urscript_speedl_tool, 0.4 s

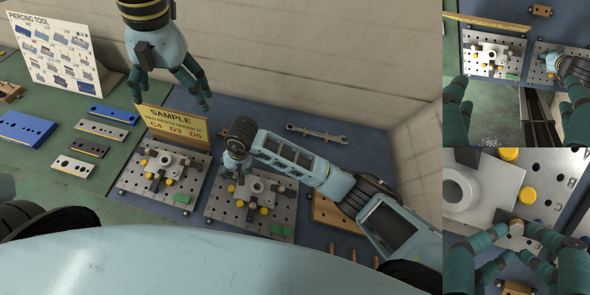R 47 574 233, 0 100 0, -100 0 -7, 19, tips 19 -17 131, 19 18 131, -19 10 129, -19 -9 128. L -95 257 261, 0 100 0, 99 0 -15, 112, tips 19 66 131, 19 -66 131, -19 -66 131, -19 66 131. Base. Camera 653, 0 87 49, 100 0 0

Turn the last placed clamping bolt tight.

speedl(in_tool([-0.001, 0.007, 0.001, 0.00, 0.00, -0.26]), a=5) # right
rq_move(198) # right
set_thumb([0.000, 0.000, 0.000]) # right
set_index([0.000, -0.005, 0.000]) # right
set_middle([0.000, 0.010, 0.002]) # right
set_ring([0.000, -0.011, 0.005]) # right
speedl(in_tool([0.000, 0.000, 0.000, 0.00, 0.00, 0.00]), a=5) # left
rq_move(0) # left
set_thumb([0.000, 0.000, 0.000]) # left
set_index([0.000, 0.000, 0.000]) # left
set_middle([0.000, 0.000, 0.000]) # left
set_ring([0.000, 0.000, 0.000]) # left
set_base([0.000, 0.000, 0.000])
